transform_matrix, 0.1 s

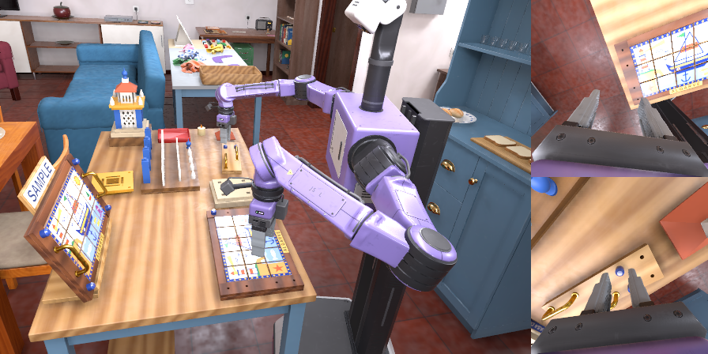R 524 -520 63, 0 1 -100, -26 -97 -1, 31. L 340 363 192, 0 0 -100, -27 -96 0, 67. Base. Camera 358 1055 733, -2 -88 -48, -100 -2 6
right matrix: 0.967 -0.255 -0.003 0.524 -0.255 -0.967 0.006 -0.520 -0.004 -0.005 -1.000 0.063; gripper: 0.031
left matrix: 0.962 -0.273 0.003 0.340 -0.273 -0.962 0.002 0.363 0.002 -0.002 -1.000 0.192; gripper: 0.067
base: 0.000 0.000 0.000

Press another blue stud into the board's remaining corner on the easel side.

right matrix: 0.967 -0.255 0.000 0.524 -0.255 -0.967 0.001 -0.520 0.000 -0.001 -1.000 0.058
left matrix: 0.962 -0.273 0.002 0.340 -0.273 -0.962 0.001 0.363 0.002 -0.002 -1.000 0.192
